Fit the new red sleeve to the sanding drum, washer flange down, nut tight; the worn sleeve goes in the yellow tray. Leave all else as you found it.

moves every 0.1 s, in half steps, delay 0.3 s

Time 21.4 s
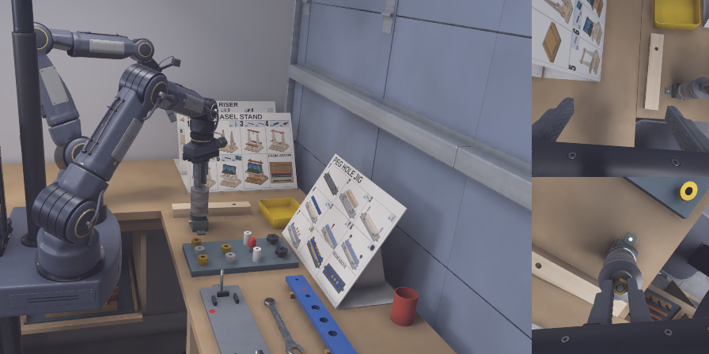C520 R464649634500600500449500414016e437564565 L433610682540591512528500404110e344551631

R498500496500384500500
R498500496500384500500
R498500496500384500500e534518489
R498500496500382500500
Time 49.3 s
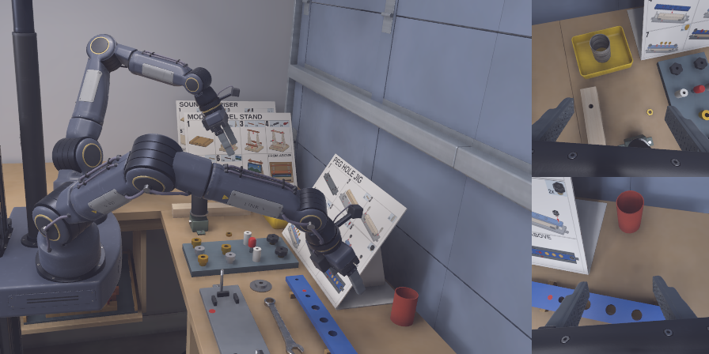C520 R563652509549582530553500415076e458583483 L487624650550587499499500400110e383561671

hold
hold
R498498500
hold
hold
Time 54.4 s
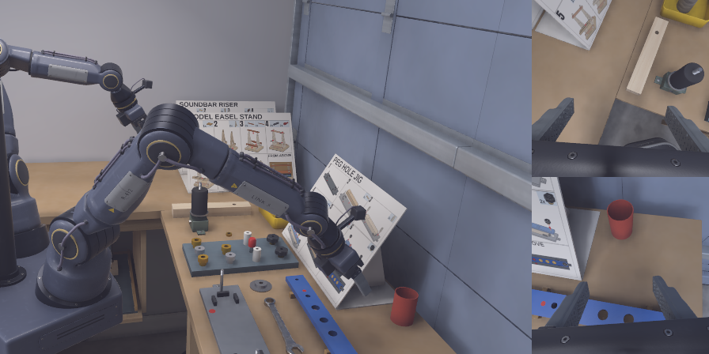C520 R564651507551580531552500414076e466566474 L420624655542587528555500417110e322561616

R489498474500506500500 B495494514
R489498476500506500500 B496494513
R491498480 B497494513
R493498482500504500500 B497495512
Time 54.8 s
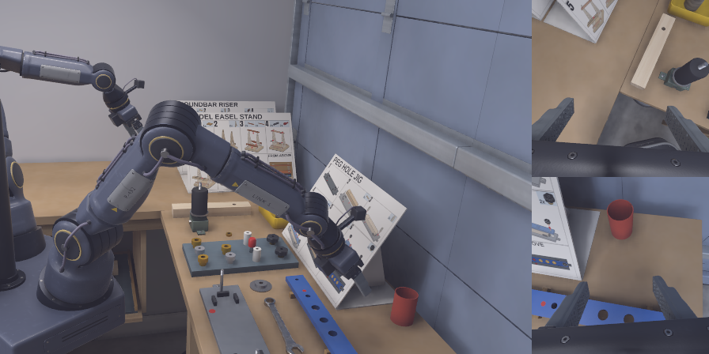C520 R564651507551580531552500414076e467565474 L415624653540587530559500419110e318561609

R493498482500504500500 B497496510
R491496484500504500500 B497496508
R491498486 B498497507
R496500490500502500500 B498498506
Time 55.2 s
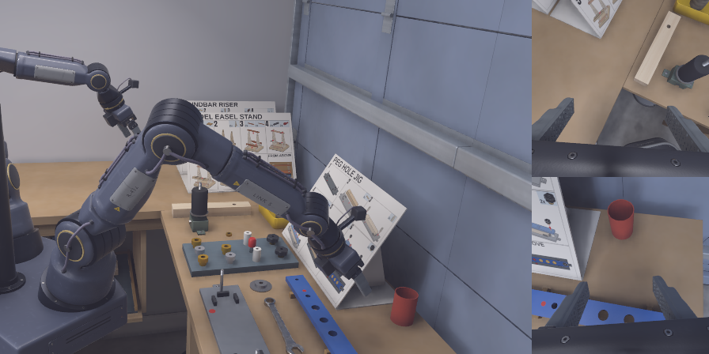C520 R564651507551580531552500415076e468564474 L411624652539587531562500421110e316561605

R496498494 B499498504
R496496494500502498500 B499499503
hold
R496498498500500500500
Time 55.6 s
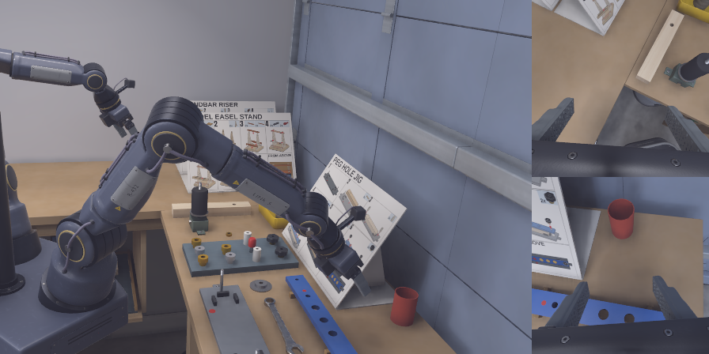C520 R564651507551580532552500415076e468563475 L408624652539587532564500423110e315561602

hold
hold
hold
hold
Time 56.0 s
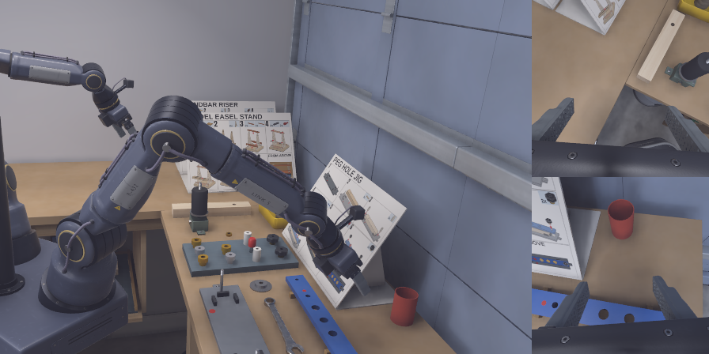C520 R563651507551580531552500415076e468563475 L408624652539587532564500423110e314561601

R510502506500500500494
R524506513
R541514523500498500500
R555516530
R567520536500496500500
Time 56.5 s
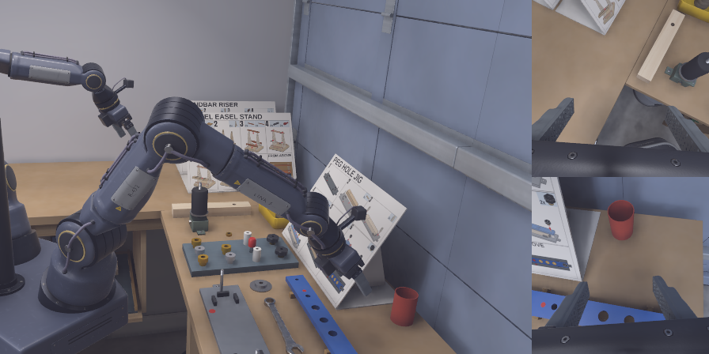C520 R565652508551580531552500415076e469563475 L408624652539587532564500423110e314561601

R571520537
R571522537500498498500
R569520538500498498500
R565520534500496498500
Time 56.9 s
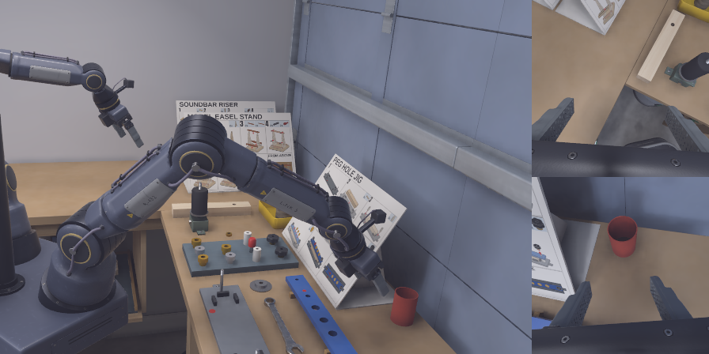C520 R578656515550580533554500416070e480571477 L408624652539587532564500423110e314561601

R561518532
R545512522
R527506515
R510500506
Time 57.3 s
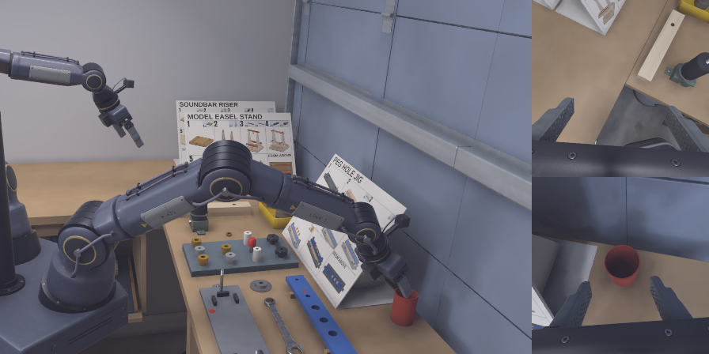C520 R593661523550580534556500417070e492583483 L408624652539587532564500423110e314561601

hold
hold
hold
hold
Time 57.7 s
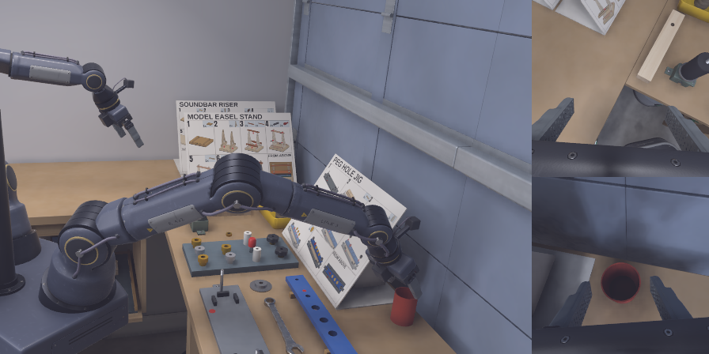C520 R598663526550580534556500417070e497590487 L408624651539587532564500423110e314561601

hold
R498494500
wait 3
R504508504
R510522508
R514534511
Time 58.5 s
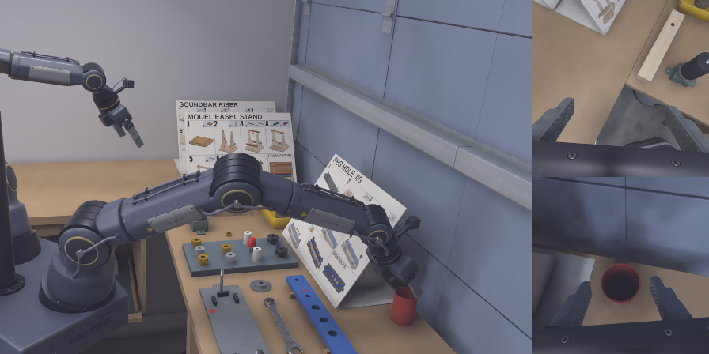C520 R598662526550580534556500417070e497590487 L408624652539587532564500423110e314561601

R516538513
R514540511
R510538508
R506532504
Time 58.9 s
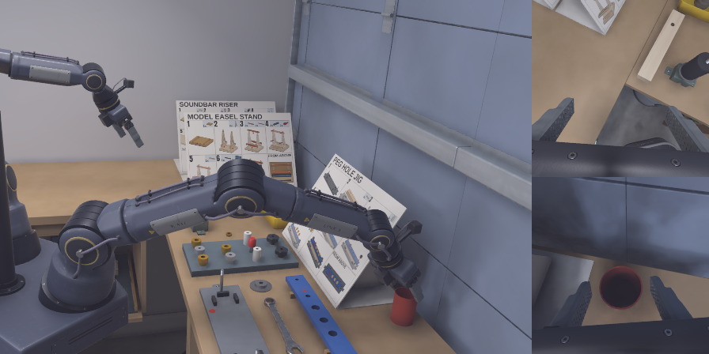C520 R601667527550580534556500417070e499594489 L408624652539587532564500423110e314561601

R504524504
hold
R498502500
hold
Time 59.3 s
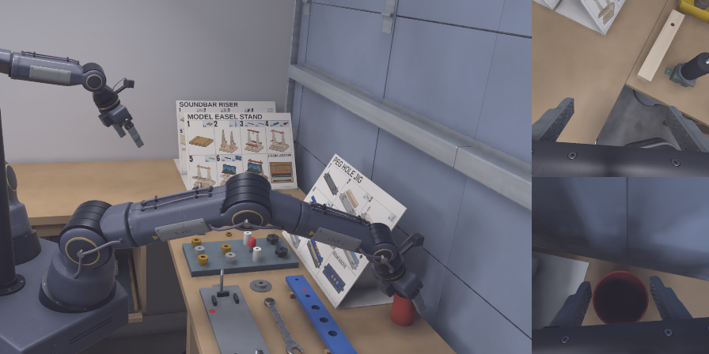C520 R604675529550580534556500417070e502602491 L408624652539587532564500423110e314561601

hold
R498496500500498500497
hold
R498498500500500500500
